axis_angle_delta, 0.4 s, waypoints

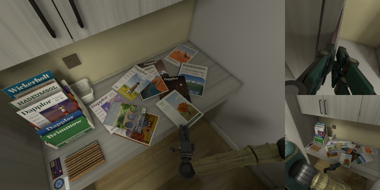R 564 -259 11, 85 -53 0, 0 0 100, 9. Base. Camera 340 66 909, 52 -20 -83, -46 -89 -7

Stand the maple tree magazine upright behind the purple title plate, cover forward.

position: 0.1 0.0 0.0; rotation: 0.54 -0.44 -0.71 0.1; gripper: 0.0
base: 0.0 0.0 0.0
